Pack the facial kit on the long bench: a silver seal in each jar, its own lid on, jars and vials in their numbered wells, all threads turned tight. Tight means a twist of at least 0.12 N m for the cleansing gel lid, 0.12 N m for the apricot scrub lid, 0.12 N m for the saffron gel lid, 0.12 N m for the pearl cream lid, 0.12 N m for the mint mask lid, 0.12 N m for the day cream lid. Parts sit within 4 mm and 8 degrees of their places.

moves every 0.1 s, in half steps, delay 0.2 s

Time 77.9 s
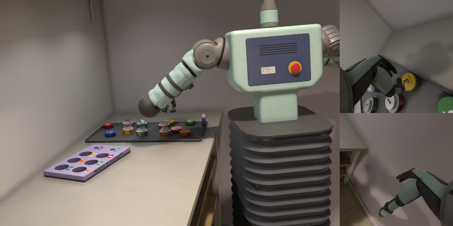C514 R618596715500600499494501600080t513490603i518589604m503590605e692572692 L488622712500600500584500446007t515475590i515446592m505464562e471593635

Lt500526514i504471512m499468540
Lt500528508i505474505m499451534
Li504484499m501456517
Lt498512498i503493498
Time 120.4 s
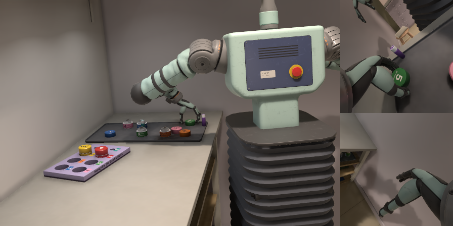C514 R613596697500600499494501600080t513490603i518589604m503590605e687572674 L513632707500600499400500491057t513496604i520426605m505426605e465580640

Lt499495500i500505500m500505500
Li500505500m500505500
Lt500494500i500503500m500503499
Lt502478496i499509498m500510497
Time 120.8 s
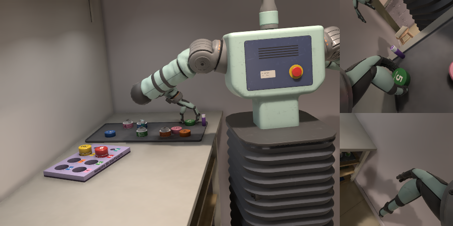C514 R613596697500600499494501600080t513490603i518589604m503590605e687572674 L513632707500600499400500491046t513490604i520432605m506432605e465580640

Lt504464490i499516497m499516495
Lt504460486i498519496m499519494
L500492498t504460485i498521495m499521493
L500484498
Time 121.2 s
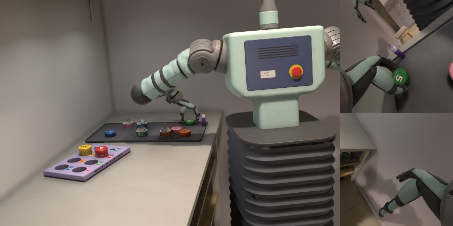C514 R613596697500600499494501600080t513490603i518589604m503590605e687572674 L513632707500600500400500491042t513488604i520434605m505433605e465580640

L498468496500490500500
L489448493500470502500i498522495e478478474
L472440482502450502500
L451446470502432500500
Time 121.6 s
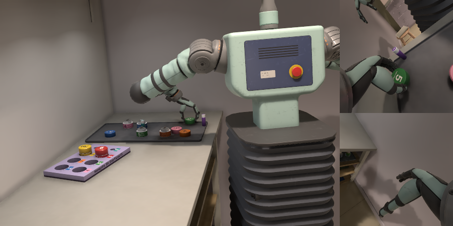C514 R613596697500600499494501600080t513490603i518589604m503590605e687572674 L512629707500600499401500488041t513487604i520434605m504433605e463578639

L436458464500420498500
L430472460500414498500
L428482458500412500500e474432414
L430488458500412500500e485440423
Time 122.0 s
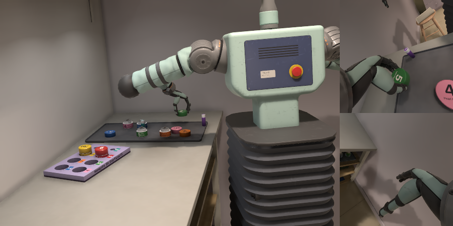C514 R613596697500600499494501600080t513490603i518589604m503590605e687572674 L502617701500600500418500442041t513487604i520434605m504433605e454567623

L432492460500410500500e494460434
L430496460500408500500e500486438
L426496459500408502500e507512443
L424496457500408502500
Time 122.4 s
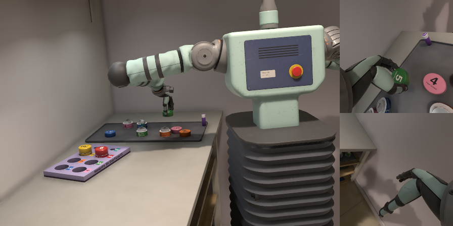C514 R613596697500600499494501600080t513490603i518589604m503590605e687572674 L486615693500600500473500404041t513487604i520434605m504433605e450554605

L424498457500412502500
L424500457500420502500
L434500462498434502500
L447502471498450502500
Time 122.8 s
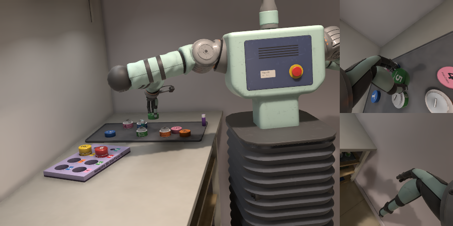C514 R613596697500600499494501600080t513490603i518589604m503590605e687572674 L470615684501600500539500408041t513487604i520434605m504433605e451557594

L466502479498468502500
L485502487498484502500
L495502494498492500500
Lt503461485
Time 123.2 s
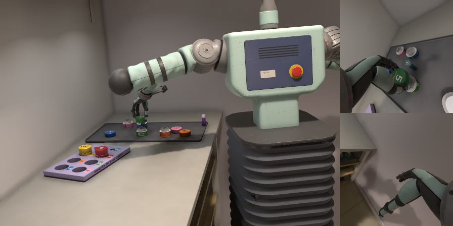C514 R613596697500600499494501600080t513490603i518589604m503590605e687572674 L458615678500600500571500430041t513487604i520434605m504433605e452559590

L502498498500500502500
hold
hold
L502502500
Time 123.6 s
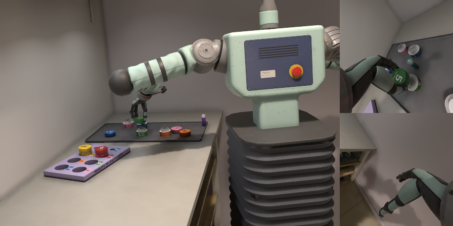C514 R613596697500600499494501600080t513490603i518589604m503590605e687572674 L457616677500600500574500432041t513487604i520434605m504433605e453559590

L504510500
L504522500
L502530498
L502528498
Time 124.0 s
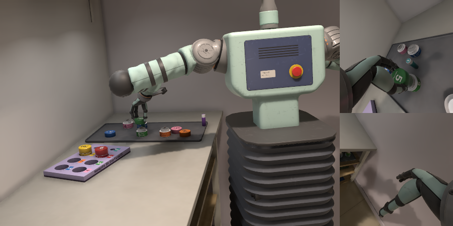C514 R613596697500600499494501600080t513490603i518589604m503590605e687572674 L457617677499600500573500432041t513487604i520434605m504433605e453561591

L502522498
L502514498
L502508498
L500502500
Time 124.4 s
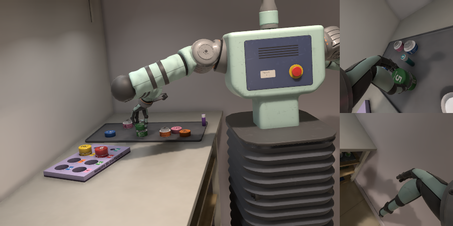C514 R613596697500600499494501600080t513490603i518589604m503590605e687572674 L457624678499600500573500432041t512487604i520434605m504433605e454565591

hold
hold
hold
Le505516493
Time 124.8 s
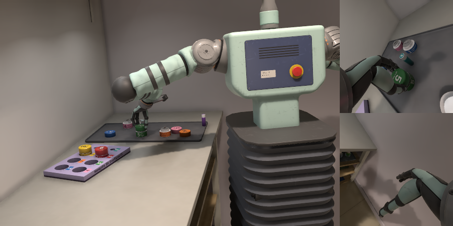C514 R614596697500600500494501600080t513490603i518589604m503590605e687572674 L458625677499600500573500432041t512487604i520435605m504433605e454566591

Le521550486
Le533572483
Le539576484
Le541572490
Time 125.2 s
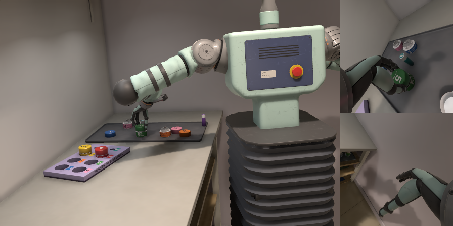C514 R614596697500600499494501600080t513490603i518589604m503590605e687572674 L458625678499600500573500432041t511487604i520435605m504433605e456570590

L502502498500500500500e532550495
Le514522499
hold
hold
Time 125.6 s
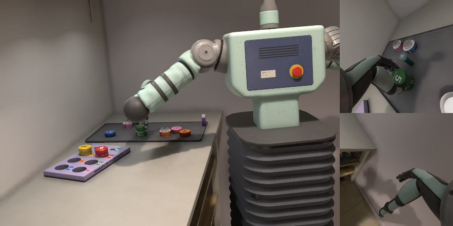C514 R614596697500600499494501600080t513490603i518589604m503590605e687572674 L458625678500600500573500432040t511487604i520435605m504433605e463584587

hold
L500504496
L500508496500502500500
L500510498500510500500
L500510498500522500500
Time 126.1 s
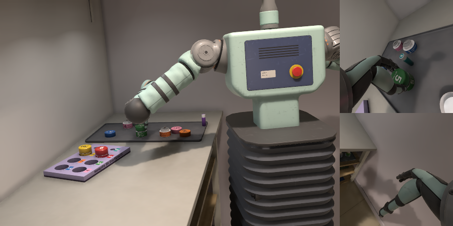C514 R614596697500600500494500600080t513490603i518589604m503590605e687572674 L458625678500600500573500432040t511487604i520435605m504433605e464585587

L500510496498548498500
L500512496498576498500
L500512496498592498500
L499512494498598498500e466414503
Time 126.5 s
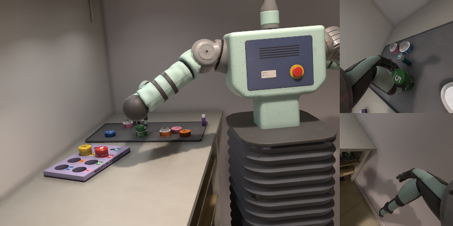C514 R614596697500600500494500600080t513490603i518589604m503590605e687572674 L458625678500600500558500419040t511487604i520435605m504433605e462580585

L497512494500598498500e472428519
L496512496500598500500e483472532
L496512498500598500500e495520537
L496510498500598498500e498540548
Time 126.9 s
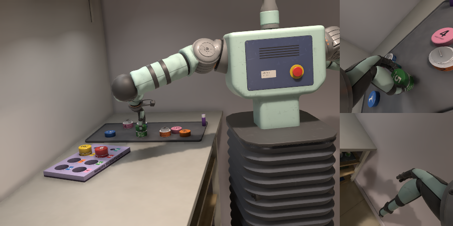C514 R614596697500600500494500600080t513490603i518589604m503590605e687573674 L458625677500600499490499401040t510487604i520435605m504433605e454561585

L496510498500600498500
L498510500500600498500
L498510500498600498500
L498510500498594500500
